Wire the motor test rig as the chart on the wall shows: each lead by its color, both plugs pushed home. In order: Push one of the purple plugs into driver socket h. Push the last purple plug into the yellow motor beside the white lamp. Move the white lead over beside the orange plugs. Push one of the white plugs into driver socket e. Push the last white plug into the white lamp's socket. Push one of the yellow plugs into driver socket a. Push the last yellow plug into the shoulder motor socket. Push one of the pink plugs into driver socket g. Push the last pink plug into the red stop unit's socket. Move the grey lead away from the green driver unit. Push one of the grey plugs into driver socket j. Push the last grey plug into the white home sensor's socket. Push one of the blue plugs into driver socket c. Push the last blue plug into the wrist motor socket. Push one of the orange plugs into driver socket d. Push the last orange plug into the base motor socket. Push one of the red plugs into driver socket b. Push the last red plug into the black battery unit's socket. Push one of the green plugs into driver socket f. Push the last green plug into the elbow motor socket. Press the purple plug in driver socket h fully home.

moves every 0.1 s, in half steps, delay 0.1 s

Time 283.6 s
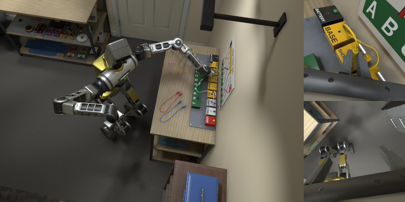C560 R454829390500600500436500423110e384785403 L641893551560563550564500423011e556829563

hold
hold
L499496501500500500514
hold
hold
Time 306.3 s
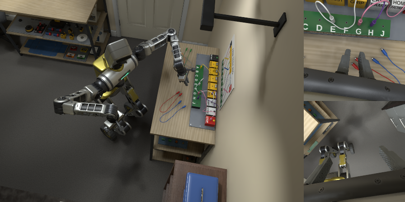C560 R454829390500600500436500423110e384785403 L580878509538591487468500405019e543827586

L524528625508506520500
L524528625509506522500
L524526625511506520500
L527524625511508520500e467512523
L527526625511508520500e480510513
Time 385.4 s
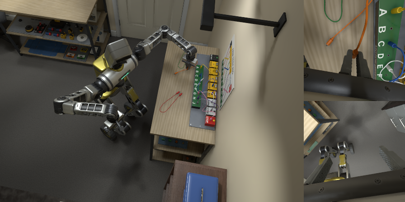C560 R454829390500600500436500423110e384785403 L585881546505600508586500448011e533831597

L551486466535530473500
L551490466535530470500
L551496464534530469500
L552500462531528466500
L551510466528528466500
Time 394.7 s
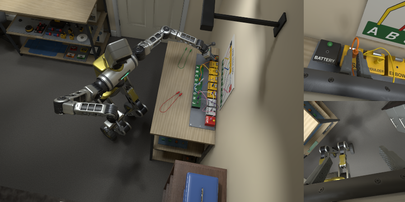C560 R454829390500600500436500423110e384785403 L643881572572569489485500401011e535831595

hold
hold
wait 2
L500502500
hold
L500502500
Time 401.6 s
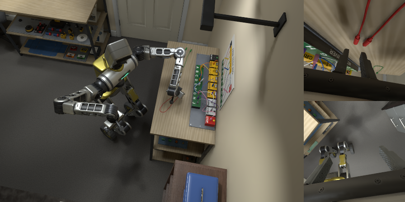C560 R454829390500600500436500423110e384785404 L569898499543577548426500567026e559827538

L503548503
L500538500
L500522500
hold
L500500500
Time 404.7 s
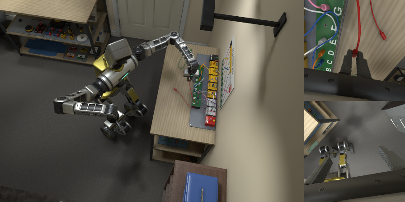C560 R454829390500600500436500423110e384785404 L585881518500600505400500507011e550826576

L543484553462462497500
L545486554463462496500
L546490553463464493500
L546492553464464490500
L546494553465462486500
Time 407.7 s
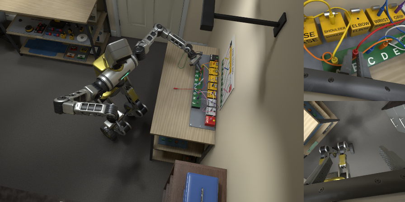C560 R454829390500600500436500423110e384785404 L614893551556568453435500424011e520835606

L500528500
L500532500
L500530500
hold
hold
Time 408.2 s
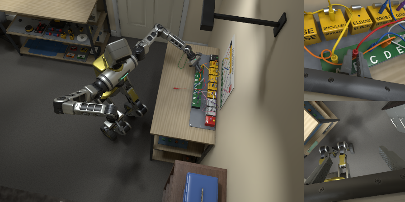C560 R453829390500600500436500423110e384785403 L614896551558566452436500424011e521835605

L500508500
L500498500
L499496499
hold
hold
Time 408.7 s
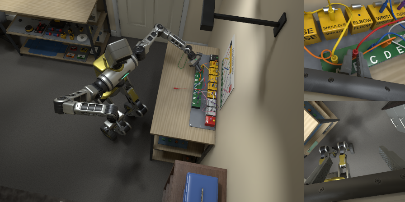C560 R454829390500600500436500423110e384785404 L614896551556568453435500424011e521834605

L500496500500500500514
hold
hold
hold
L494494503
L478468518
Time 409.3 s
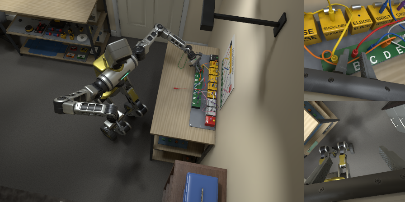C560 R454829390500600500436500423110e384785404 L614896551556568453435500424025e521834605

L458442534501498504500
L439432532511492517500e442494526
L431440517522486529500
L428460487528480536500
L425480463531478542500
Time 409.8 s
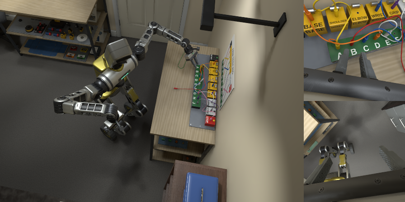C560 R454829390500600500436500423110e384785404 L603884557552574458438499421025e510833610

L428496446528478545500
L433504437527478546500
L437510430525478548500
L440514424522478548500
L443518424521478549500
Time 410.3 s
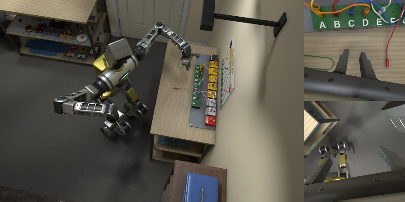C560 R454829390500600500436500423110e384785404 L583881543520598490457500410025e525829603

L445520426519480550500
L443520427517480550500
L442520429515478549500e562508420
L443526433514478550500e549510427
L447534440510480548500e538516435
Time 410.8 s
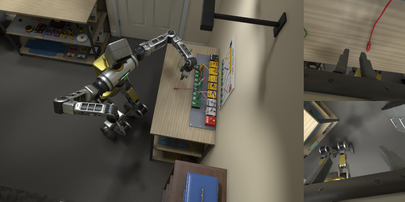C560 R454829390500600500436500423110e384784403 L568886524475597506476500403025e546831583

L461550458507482543500
L475560474504486534500
L489544488501492518500
L496516496
hold
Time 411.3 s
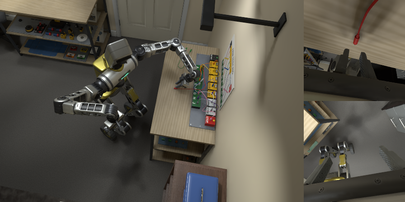C560 R454829390500600500436500423110e384785404 L559898513443582506490501400025e553837570

L500500500500500500500
hold
hold
L500524503
L498548504500498500500
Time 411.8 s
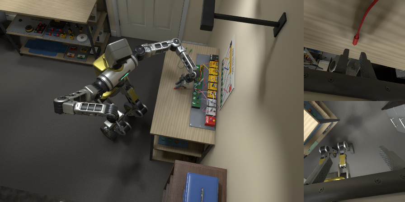C560 R454829390500600500436500423110e384785404 L559898513443582506491500400025e553837569

L497550503
L500538500
L501520499
L500508500
hold
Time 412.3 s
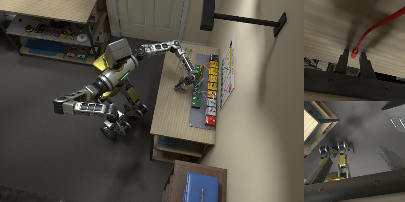C560 R454829390500600500436500423110e384785404 L559908514443582505491500400025e553840568

hold
L500500500500500500474
hold
hold
L500500500
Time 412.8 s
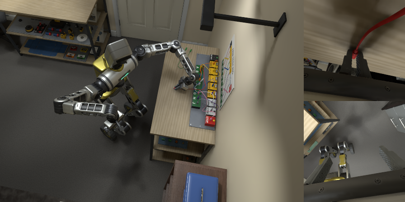C560 R454829390500600500436500423110e384785404 L559908514443582505491500400011e553840568

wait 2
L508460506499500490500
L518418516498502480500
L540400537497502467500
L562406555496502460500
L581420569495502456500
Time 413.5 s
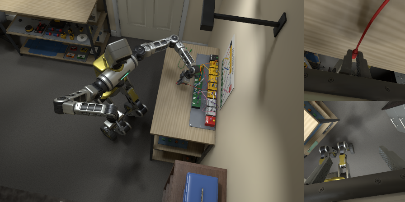C560 R454829390500600500436500423110e384785404 L565892519459591504490500400011e550835575

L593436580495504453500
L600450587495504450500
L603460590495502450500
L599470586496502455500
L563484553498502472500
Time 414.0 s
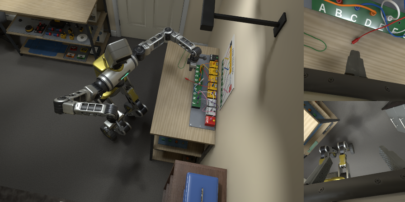C560 R454829390500600500436500423110e384785404 L590877541501600500488500401000e540830591

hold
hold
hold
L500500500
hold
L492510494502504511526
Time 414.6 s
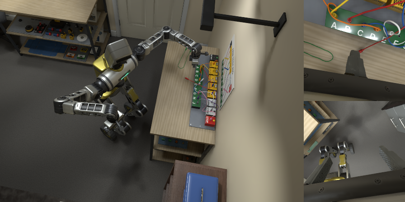C560 R454829390500600500436500423110e384785404 L595875546509600499487500401000e537829594

L477528484505510531500
L467542476507514546500
L463546475509516551500
L465546478511516550500
L471548481514516550500
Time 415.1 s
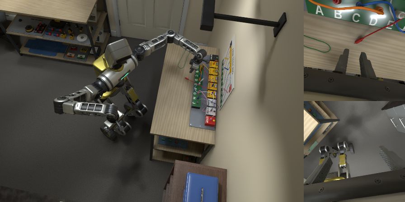C560 R454829390500600500436500423110e384785404 L588884541476597506477500403026e544831585

L479556487515514546500
L489562491514512539500
L494552497509508527500
hold
L501506501
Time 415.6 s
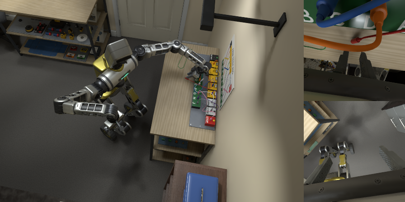C560 R454829390500600500436500423110e384785404 L585898538445582519467500406026e554838566

hold
hold
L500500500
L500498500500502497500
L500496500497514491500
L501492501493524484500
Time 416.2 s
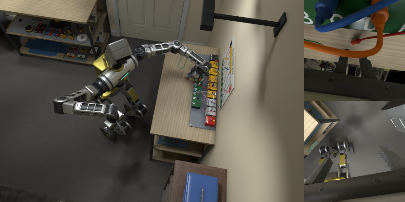C560 R454829390500600500436500423110e384785404 L585898538447582519466500406026e554839566

L500492503491530481500
L499494501488530481500
L499496499486530483500
L499498499486530483500
L499504501486530483500
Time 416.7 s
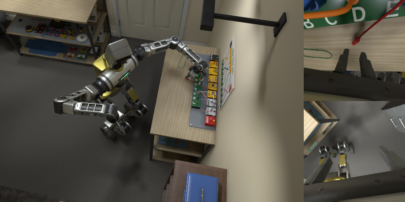C560 R454829390500600500436500423110e384785404 L585896539466591523443500418026e551836574

L500508503486528485500
L501506501492518491500
hold
hold
hold
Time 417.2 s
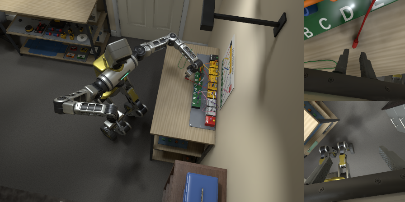C560 R454829390500600500436500423110e384785404 L585897539480596520428500430026e547834581

L500524500490498490500
L500546500482496484500
L497548503486496488500
L499536501
L500520500
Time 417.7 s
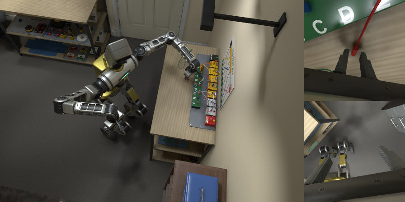C560 R454829390500600500436500423110e384785404 L584904539488599512430500429026e544835585

hold
hold
hold
L500500500500500500474
hold
hold
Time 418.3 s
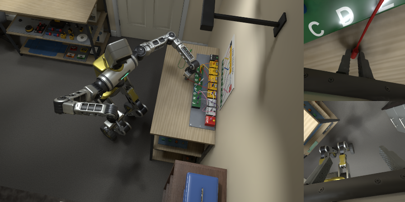C560 R454829390500600500436500423110e384785404 L585907539488599512430500429012e544835585

hold
hold
hold
L506460503495496494500
L515418510488490487500
L534398528480484478500
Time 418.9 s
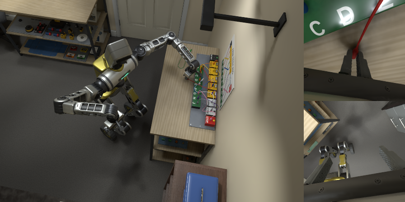C560 R454829390500600500436500423110e384785404 L585904539489599510431500428011e543834586

L555402544476480471500
L576414561473476465500
L588430571474476464500
L596448580476476462500
L602458583477476461500e474500522
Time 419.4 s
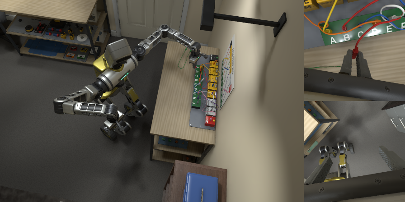C560 R454829390500600500436500423110e384785404 L601880552516598489445500416011e532829598

L606466585479476460500e484504515
L607474586480478458500e496504507
L609482587483478458500e501502499
L609492587485476457500
L605514583486476456500
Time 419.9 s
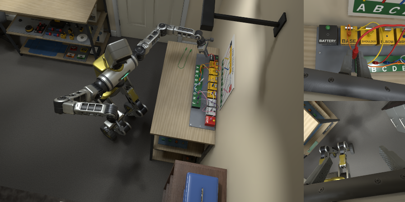C560 R454829390500600500436500423110e384785404 L625872573549584479462499407011e528829601

L594538574489476459500
L565562552493482466500
L534574528497488476500
L512554513500492489500
hold
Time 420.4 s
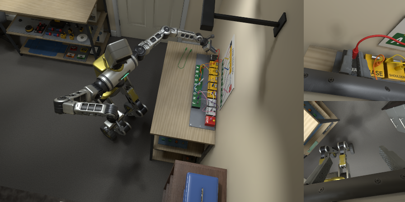C560 R454829390500600500436500423110e384785404 L648882591580558484481499402011e535831596

hold
L500502497500500500500
hold
hold
hold
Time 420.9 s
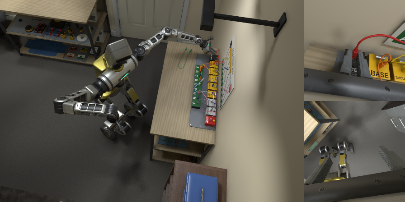C560 R454829390500600500436500423110e384785404 L648885592581557486482500402011e535832595

hold
L500500500
hold
hold
hold
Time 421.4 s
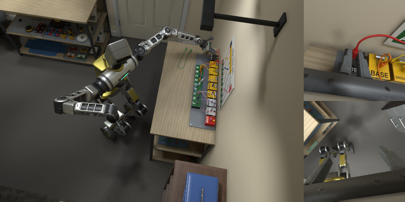C560 R454829390500600500436500423110e384785404 L648885592581557486482500402011e535832595

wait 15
Le501494499
hold
hold
hold
Le499504501
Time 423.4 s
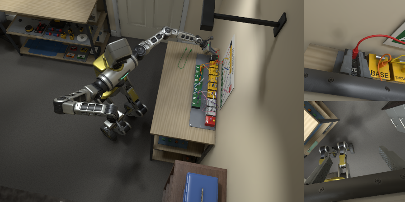C560 R454829390500600500436500423110e384784403 L648885592581557486482500402011e536831595

Le499504501
Le499502501
Le510470490
Le513464488
Le515458484
Le518452481
Le522446477
Le525442474
Le525438471
L500504500499500496500e500500503
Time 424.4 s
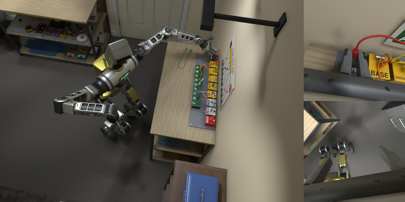C560 R454829390500600500436500423110e384785404 L648885592581557486482500402011e535832595

L500508497498500489500e497500506
L497508497498500486500e496500507
L497508497498500489500e497500506
L499508493498500489500e501502501
L500510492498500489500e501502499
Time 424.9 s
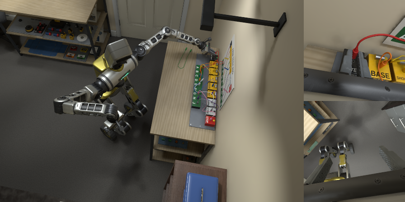C560 R454829390500600500436500423110e384785404 L648887591586549484482500402011e535832596

L500514494499500490500e503502497
L499516499
L500520500
L501522499e509508492
L500524497e507510490
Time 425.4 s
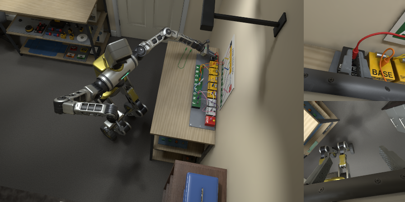C560 R454829390500600500436500423110e384785403 L648891590588544484482500402011e536833595

L500528500e507514490
Re500502500 L500534500e496536501
Le496532501
hold
hold
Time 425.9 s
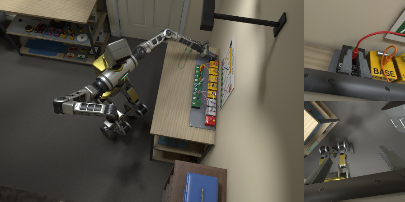C560 R453829390500600500436500423110e384785404 L648892590589543484482501402011e536835594

hold
hold
hold
hold
L497508500
L497498500
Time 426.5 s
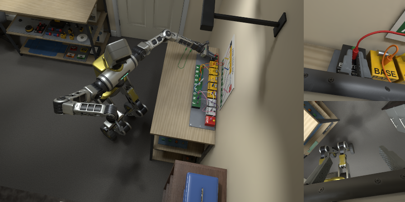C560 R453829390500600500436500423110e384785403 L649893590589542483482500402011e536838594

L497496500
hold
hold
L497496500500500500514
hold
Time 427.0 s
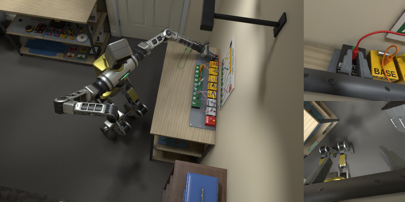C560 R454829390500600500436500423110e384785404 L649893590588544484482500402011e536836594

hold
hold
L494496500
L486490502
L480486502
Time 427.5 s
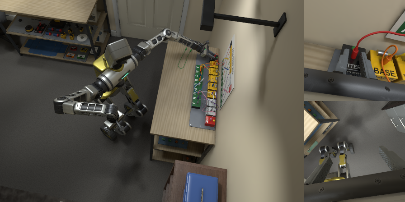C560 R454829390500600500436500423110e384785403 L648893590588544484482500402025e535835595

L477488502
L477488505
L477486505
L477486505
L479486503
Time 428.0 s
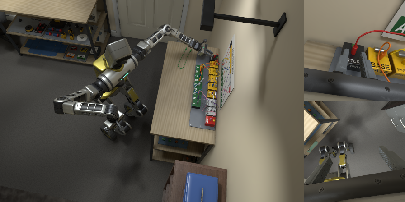C560 R454829390500600500436500423110e384785403 L642889591588544484482500402025e534825596

L466480507501504504500
L440466512502516514500e491408484
L429458514506526524500e500390462
L439468508510536532500e518414445
L454482507513540537500e532450440
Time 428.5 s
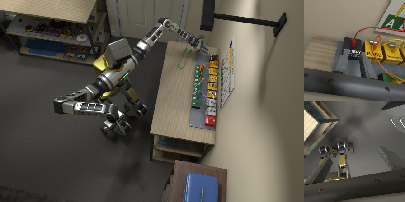C560 R454829390500600500436500423110e384785404 L632883593584549479475500403025e531806593

L461488509517542539500
L461488511521542538500
L463490516524542535500
L467492520524542532500
L468498524526540531500
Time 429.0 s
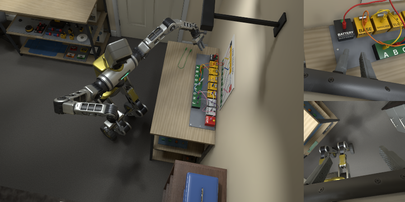C560 R454829390500600500436500423110e384785403 L619877596549579463439501421025e540800581

L469504526529540528500
L471508524530542524500
L474510525532542520500
L475514526533540518500
L478516526535540517500e521510464
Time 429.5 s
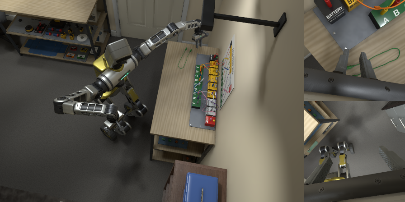C560 R454829390500600500436500423110e384785403 L611878603515596475414500450025e546807576

L479518528538540514500
L479518528538542511500
L479518528538542508500
L481518526539540504500
L483518526540540501500e500466459
